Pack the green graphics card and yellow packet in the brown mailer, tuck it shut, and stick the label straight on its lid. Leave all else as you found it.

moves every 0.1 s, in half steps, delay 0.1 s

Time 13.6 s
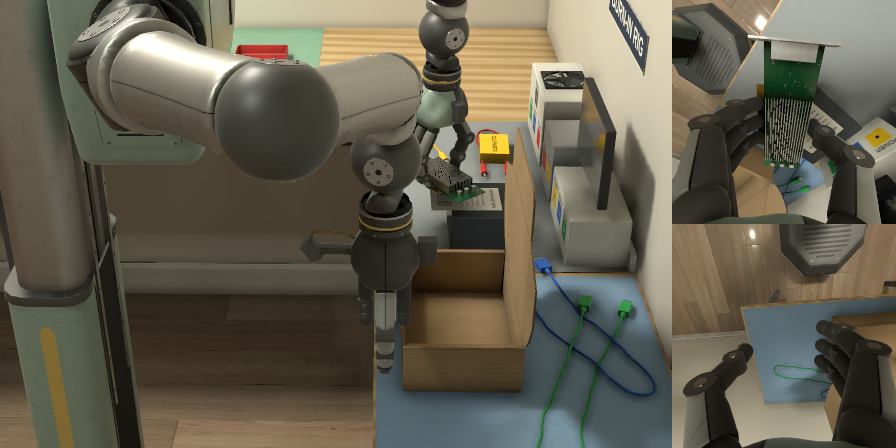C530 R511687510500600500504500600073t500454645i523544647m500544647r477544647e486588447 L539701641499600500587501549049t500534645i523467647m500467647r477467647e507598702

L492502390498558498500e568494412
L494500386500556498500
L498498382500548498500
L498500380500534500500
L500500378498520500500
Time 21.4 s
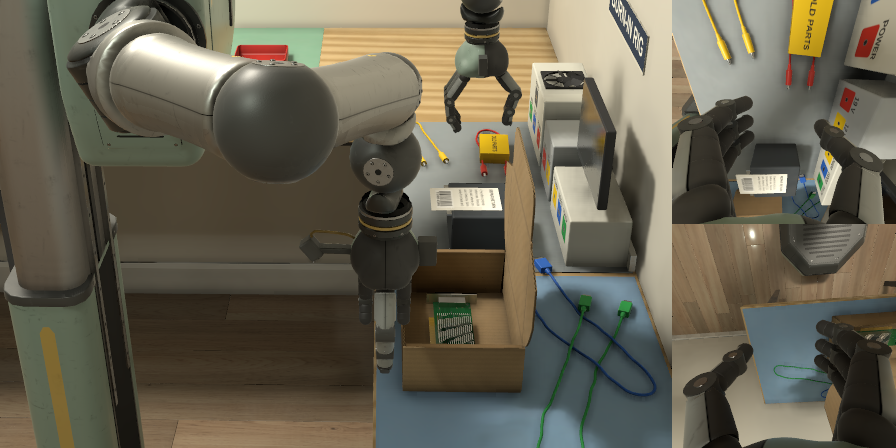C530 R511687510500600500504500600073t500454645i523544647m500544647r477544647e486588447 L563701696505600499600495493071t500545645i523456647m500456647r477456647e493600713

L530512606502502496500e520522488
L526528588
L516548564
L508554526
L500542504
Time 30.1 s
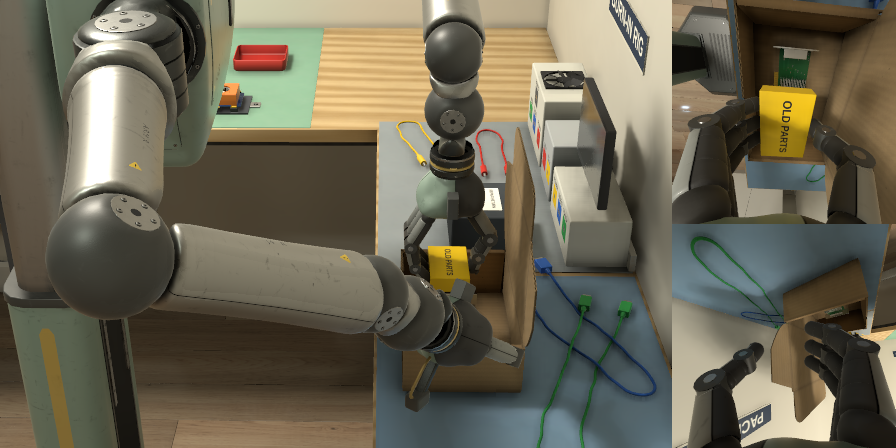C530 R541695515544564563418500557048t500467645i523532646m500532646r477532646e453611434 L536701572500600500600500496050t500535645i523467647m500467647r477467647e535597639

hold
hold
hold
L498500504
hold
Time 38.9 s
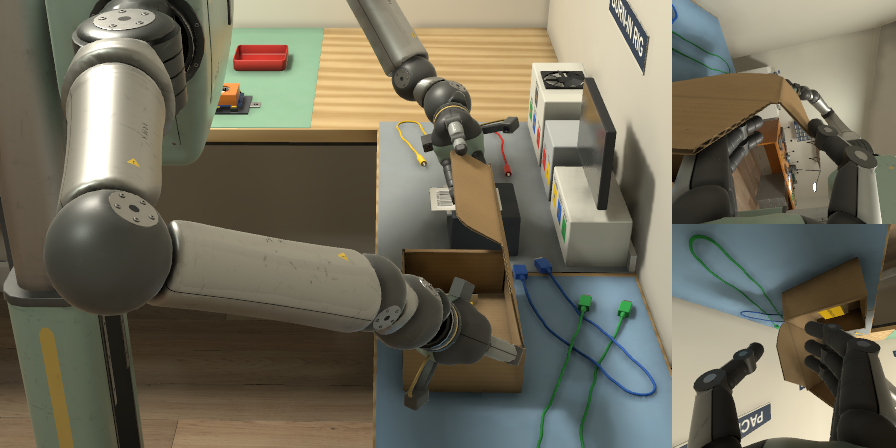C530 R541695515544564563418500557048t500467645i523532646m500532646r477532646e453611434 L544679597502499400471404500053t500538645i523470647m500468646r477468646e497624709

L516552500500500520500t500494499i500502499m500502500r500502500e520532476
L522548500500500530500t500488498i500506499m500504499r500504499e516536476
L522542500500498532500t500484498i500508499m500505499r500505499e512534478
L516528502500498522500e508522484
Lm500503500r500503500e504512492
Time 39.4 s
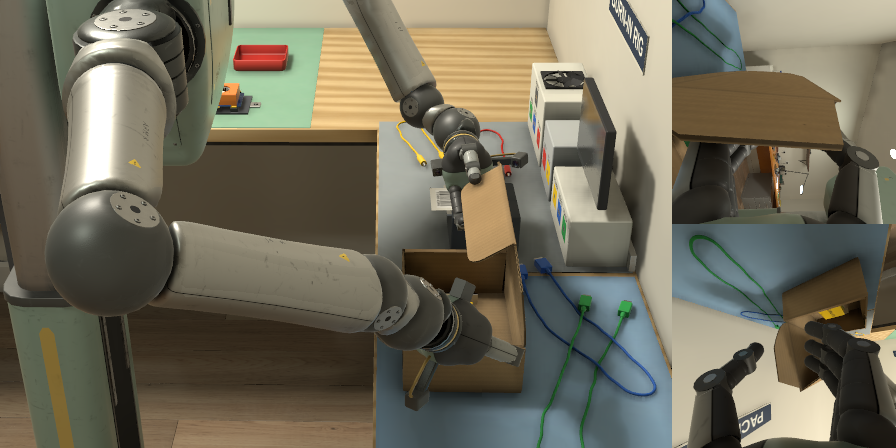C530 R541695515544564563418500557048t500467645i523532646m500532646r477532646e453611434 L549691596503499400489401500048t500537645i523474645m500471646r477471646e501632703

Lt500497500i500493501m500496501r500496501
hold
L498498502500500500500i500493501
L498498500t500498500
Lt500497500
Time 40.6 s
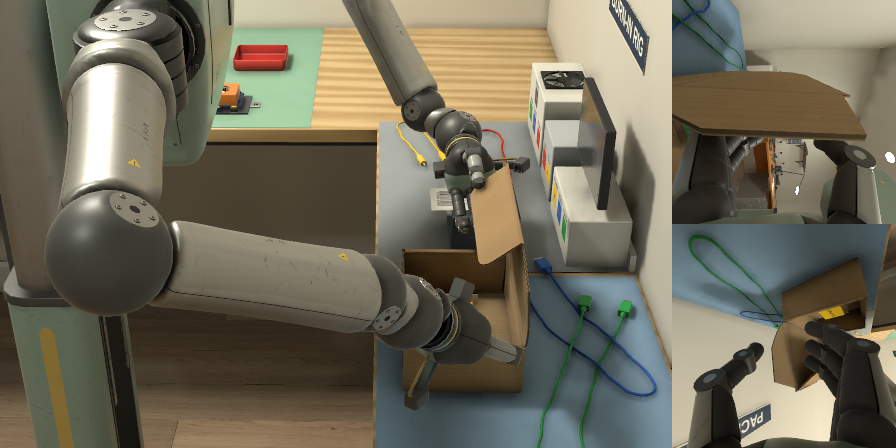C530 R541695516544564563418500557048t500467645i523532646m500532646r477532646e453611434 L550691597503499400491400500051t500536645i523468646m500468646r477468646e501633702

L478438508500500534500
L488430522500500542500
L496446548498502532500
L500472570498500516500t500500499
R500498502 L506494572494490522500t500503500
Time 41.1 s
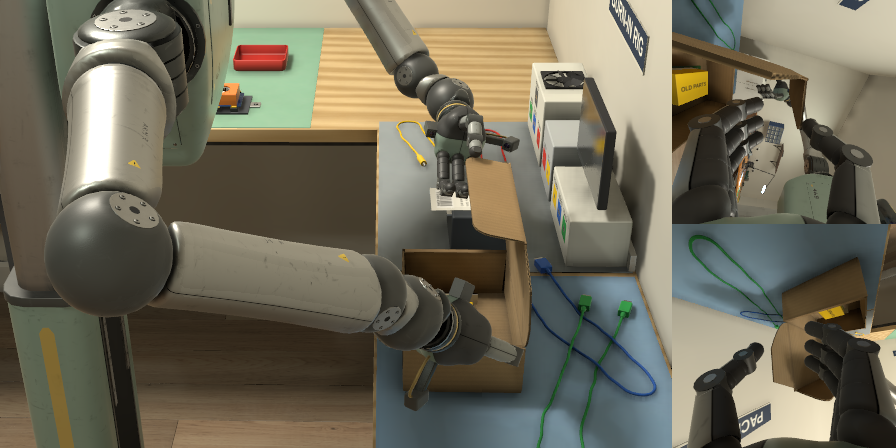C530 R541695515544564563418500557048t500467645i523532646m500532646r477532646e453611434 L546678602503500400519402500045t500530645i523468646m500468646r477468646e494624711

L508506560490480538500
L510514552486472552500
L512516550486468556500
L514518548486468558500
R500498498 L518516544486468558500
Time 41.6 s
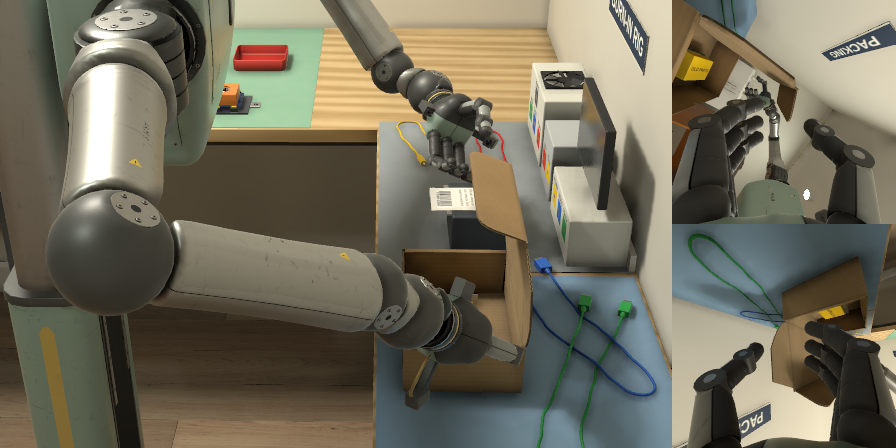C530 R541695516544564563418500557048t500467645i523532646m500532646r477532646e453611434 L549680618523496403552416515047t500533645i523468646m500468646r477468646e481626717

R520496490508504494500 L530522536486468560500e482498508
R542494480518510488500 L542526526488468560500e496498502
R554494476524512486500 L548526522490470560500e500498500
R560492478524512484500 L548526522490470560500e498494502
R562492486524510480500 L548522516490468558500
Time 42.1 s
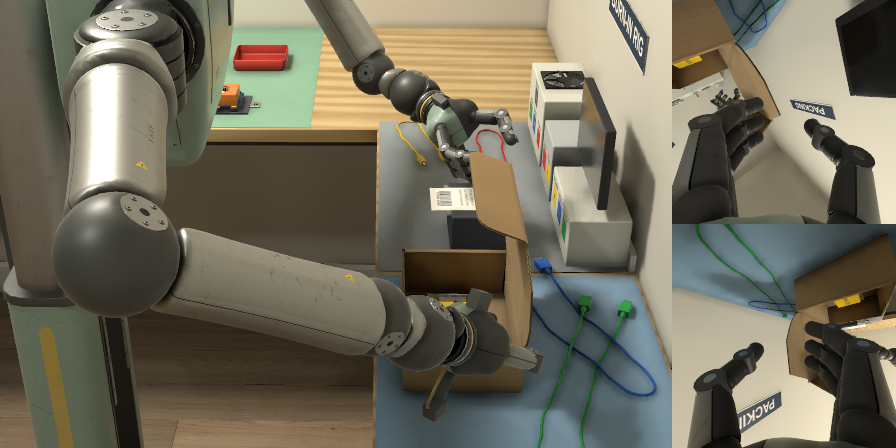C530 R549694512551554567421499562048t500467645i523532646m500532646r477532646e455612435 L559686627550506413580457543047t500533645i523468646m500468646r477468646e477625719

R562492496524510478500 L544518510490470554500
R558494506522508478500 L536514504492476546500
R554496510520506478500 L528510502494482534500
R534496508512504484500 L516504500496490518500
hold
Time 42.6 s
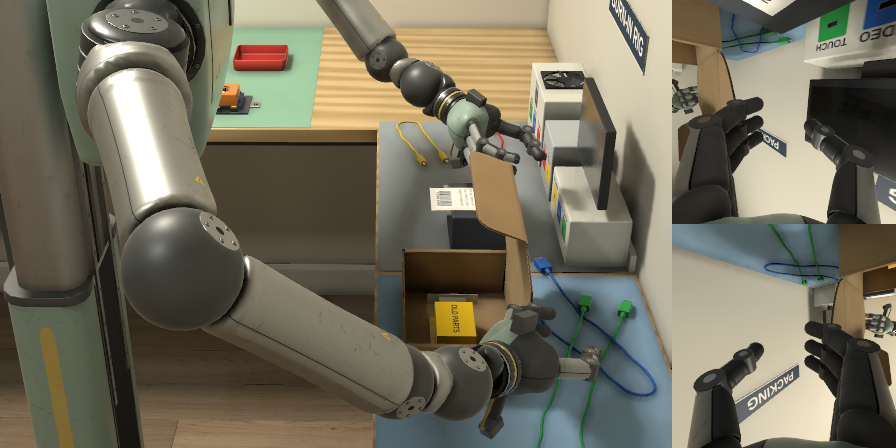C530 R566692512564529571426499567048t500467645i523532646m500532646r477532646e468618438 L571692630562525426577498564047t500533645i523468646m500468646r477468646e478624719

L496498502
L494498502500500500500
hold
R500500502 L498500498
R494502516500502500500 L496502484500502500500
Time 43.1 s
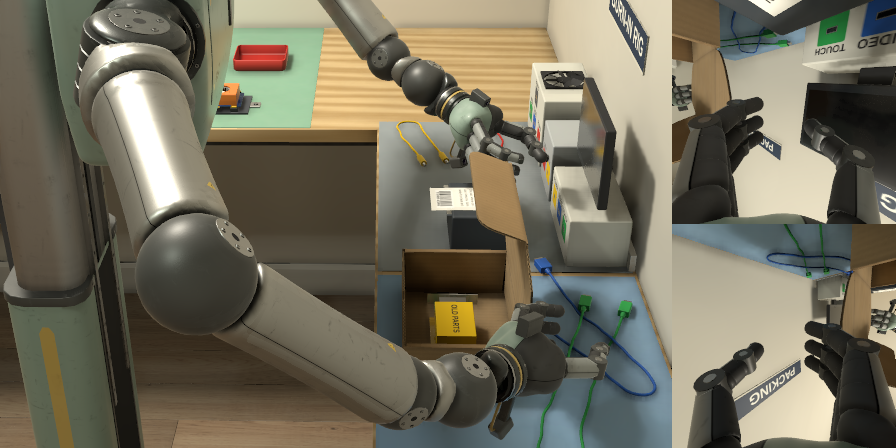C530 R567691512565526571426501568048t500467645i523532646m500532646r477532646e469619438 L571692630563526427576501565047t500533645i523468646m500468646r477468646e478624719

R486502530502504500500 L490504468
R476500530 L480502470500502500500
R468498522 L470498478
R464500516500498500500 L464498486500502500500
R464500516500494500500 L464498486500504500500
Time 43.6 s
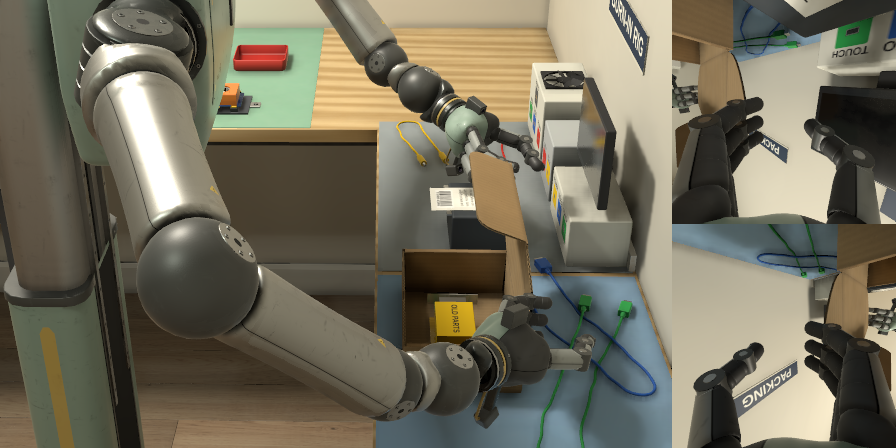C530 R564692518567526570428500569048t500467645i523532646m500532646r477531646e469620438 L568693624562526426577501564047t500533645i523468646m500468646r477468646e478625718

R468500522500488500500r500504501 L466500480500512500500
R470500532500480500500 L466500474500520500500r500494501
R478500540498472498500m500502501r500510502 L472500464500528498500r500490502
R486500544498464498500m500503501r500512502 L482500458500536496500m500495501r500487502e536500486
R494500538498462496500r500510502 L492500460500538496500m500496501r500488502
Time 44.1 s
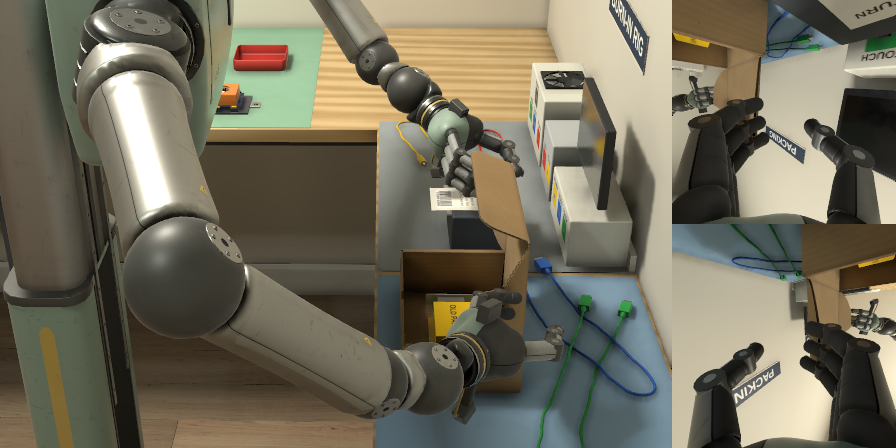C530 R555692523557525579419500558047t500467645i523532646m500531646r477528646e468619438 L559693620551526418585501553045t500533645i523468646m500470646r477474645e477625719

R498502534498462496500m500501500r500507501 L496500464502538496500m500499500r500491501
R496500530498462494500m500499500 L494500470502538494500r500493501
R494498530498462492500m500499500 L492498472502540494500m500501500r500496501
R496498530496464490500r500503500 L494498472502538492500
R500498530496464490500r500502500 L496498472502536488500r500498501
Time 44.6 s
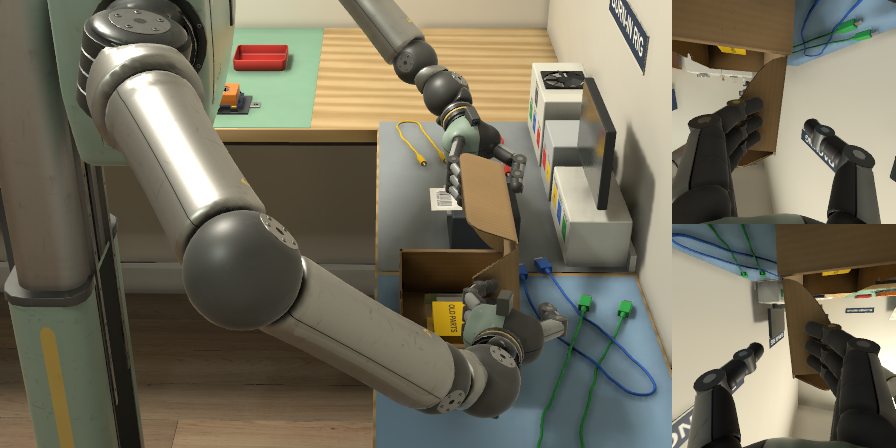C530 R554693532527524593404505527048t500467645i523532646m500532647r477534647e479620442 L557693611521525405598496520048t500533645i523468646m500467646r477464647e489625713

R500500528496464488500 L498500472502534486500r500499501
R500500528494464486500 L498502474504536486500r500500501
R496502526494468482500r500501501 L496502476506534482500r500501500
R494502524492470478500r500500501 L492502478506530478500
R490504522490472476500e538486526 L488504480506528476500r500502500
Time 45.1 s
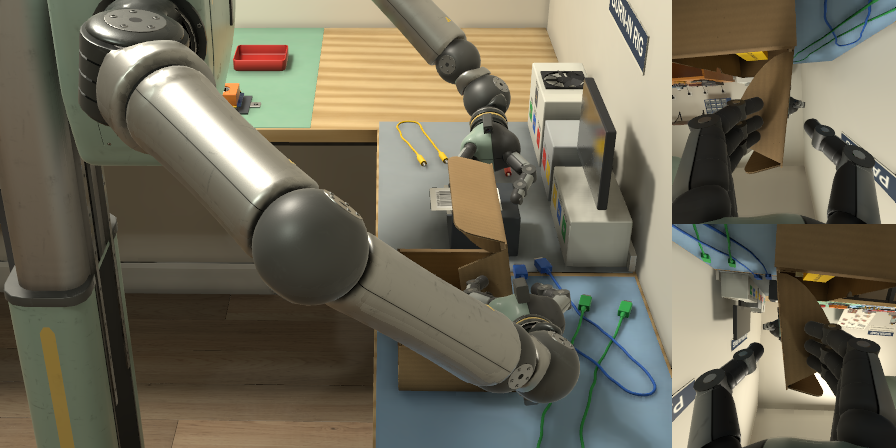C530 R553693539499527596402518494048t500467645i523532646m500532647r477535647e493619450 L556694604492527404598483487048t500533645i523468646m500468647r477464647e502624705

R488504520490474474500r500499500e530488522 L486504482508526474500
R484504514490476472500e522486516 L482504486508524470500r500502500
R480506510490480470500r500498500e512486508 L480506490508522468500
R478508510490482468500e504492502 L478510494508520468500r500502500
R478510508490482466500r500498500e502496500 L478510494508516466500
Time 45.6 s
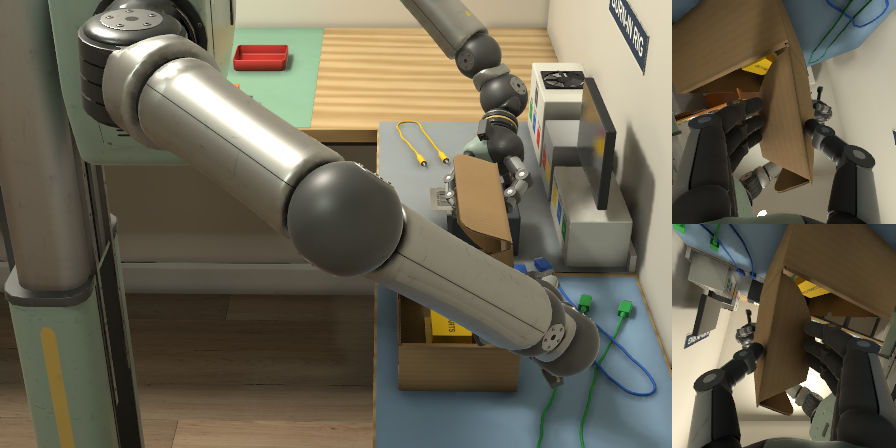C530 R550695543485537592413539470048t500467645i523532646m500532647r477534647e499615454 L552696600478537410585462464048t500534645i523468646m500468647r477466647e510618699

R478510506488484466500e494492496 L476510496508514466500
R476512506488488466500r500497500e492492492 L474512496508514464500r500503499e498490504
R476512504488490466500e488494490 L474514496510512464500e492496510
R476514504488488466500e488492490 L474514498510510466500e488500510
R476514504488490466500r500497499e486498490 L474514498510510466500e490500512
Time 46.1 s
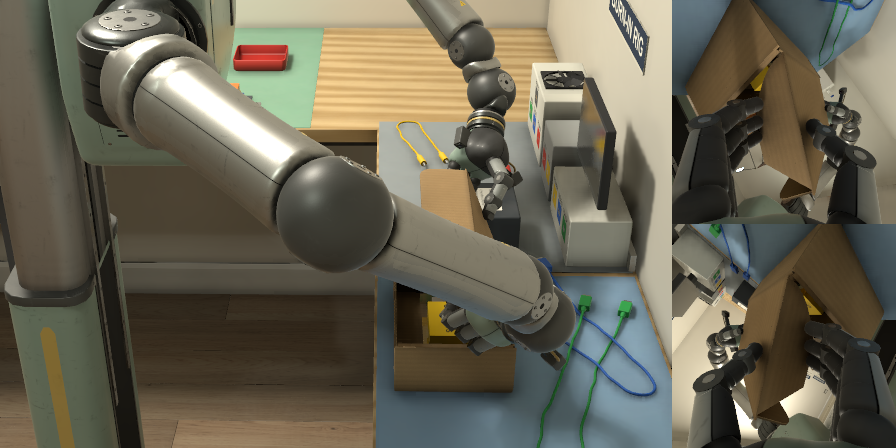C530 R544699544486550585434559454049t500466645i523532646m500532647r477534647e497613452 L547699600480550416563441450050t500535645i523468646m500468647r477467647e510613700

R478516502486490466500r500497499e482500488 L476516500510510466500t500498501e490500510
R478518500484488468500 L478518502514512466500r500502500e492500508
R480518498480488474500 L480520504520512472500e498500502
R486514498474486482500e510494506 L484516504526514480500
R490510496470484490500e526488516 L490512506530518488500t500497500
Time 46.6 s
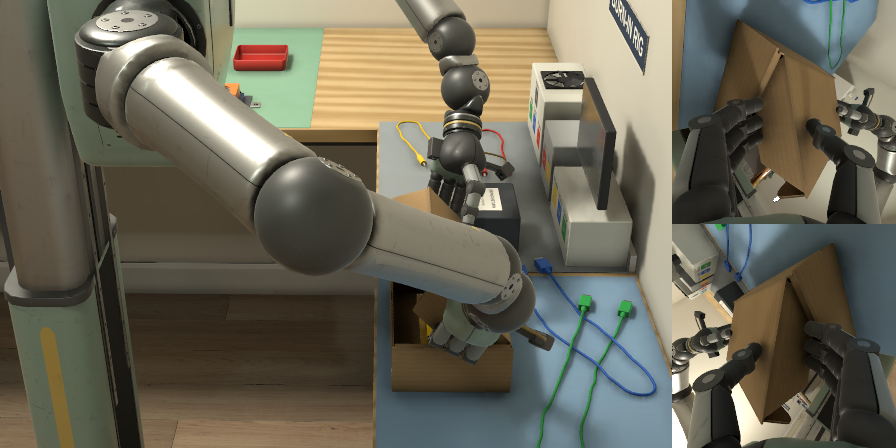C530 R539704544495564576459568439049t500465645i523532646m500532647r477532646e493611449 L542704600489564424538432437050t500535646i523468646m500468647r477468646e507612703

R496504494470484498500t500502500 L496506506530518496500r500499500
R502498494472486502500r500501500 L502500506528514500500t500496499r500499500
R500500496482492504500t500503499 L500500506520508502500
R498498500492496502500 Lt500495499
hold
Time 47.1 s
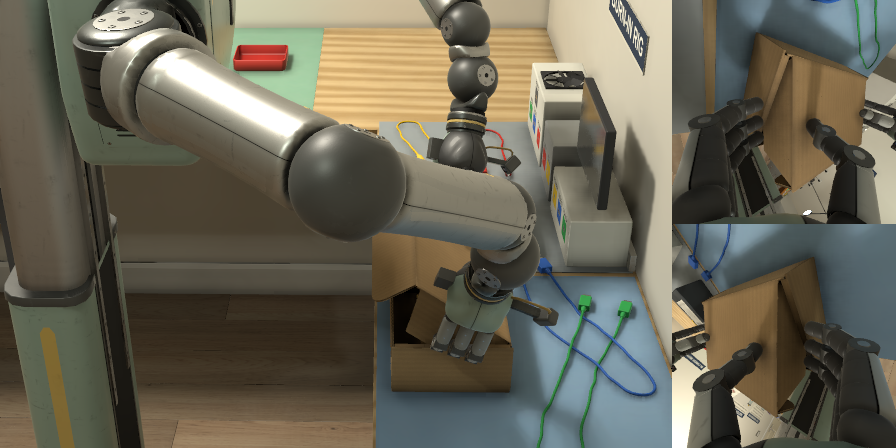C530 R538706542488581558470553421049t500465645i523532646m500532647r477531646e500606454 L541705602484581443525447419050t500535645i523468646m500468647r477468646e514605695

R496498500 Lt500495499
hold
R496496500500502500500t500502500 Lt500495499
R484478498496510502500
R468454494490522506500
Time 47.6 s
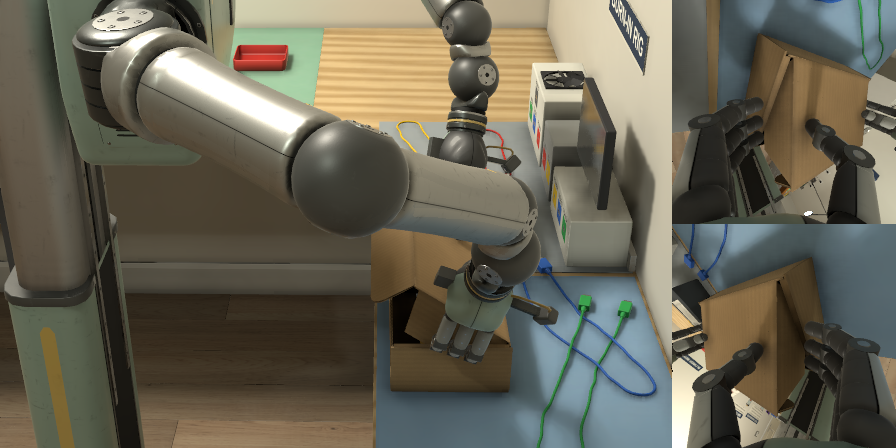C530 R538705542488581557470552420048t500466645i523532646m500532647r477532646e500606455 L541705602483581444525448418049t500534645i523468646m500468647r477468646e514604695

R452432498484534508500t500500501
R444422504480546510500t500499500
R446428516478554512500
R454444528476556512500t500499500e518456518
R466462544476558512500e558450554
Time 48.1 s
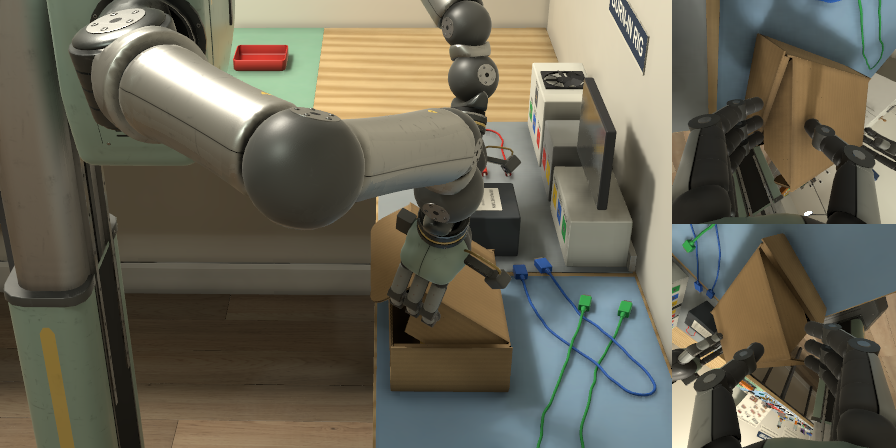C530 R527689542500588547440537429047t500467645i523532646m500532647r477532646e491599448 L541705602483581444525448418048t500533645i523468646m500468647r477468646e514604695

R478478560474556514500
R490494578474556516500 Lt500497500
R498508590474556516500
R502516594472556516500
R502516592474554516500
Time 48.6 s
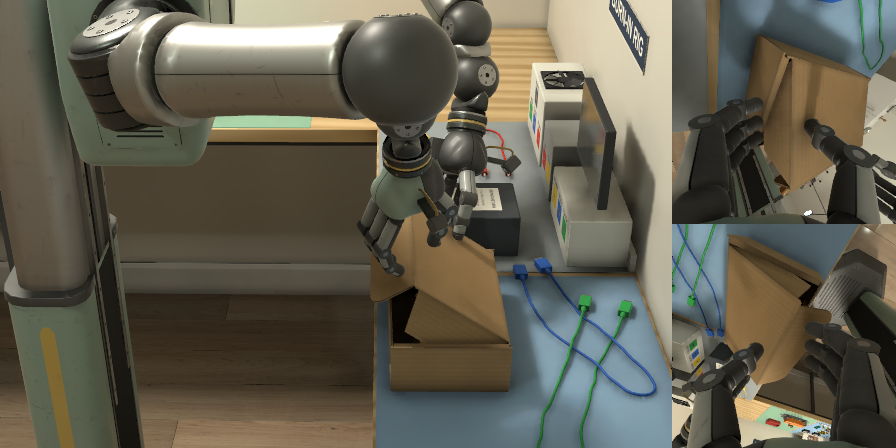C530 R523685558506597522408514464048t500467645i523532646m500532647r477532646e515586475 L541705602483581444525448418048t500533645i523468646m500468647r477468646e514604695

R500514580476548514500
R498516564482540512500e530504620 Lt500497500
R498524536490524508500
R500530512496510502500 L500498498t500497500
R498522500 L516492504504500500500
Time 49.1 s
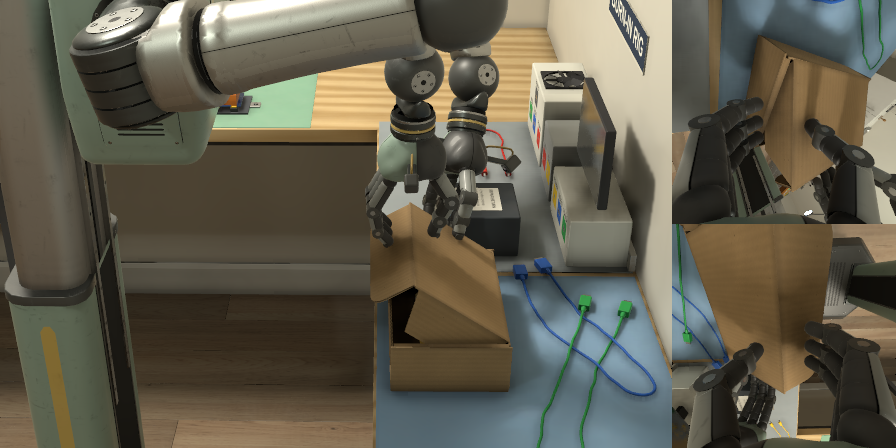C530 R523691577499600500400499500048t500467645i523532646m500532647r477532646e528586510 L541705602483581444525448418048t500534645i523468646m500468647r477468646e514604695

L540488512510500498500
R498498500500500500500 L566506506518502496500t500499499
L580534494526504494500t500502500
R500500498 L570556486526504496500
L550566484520504496500
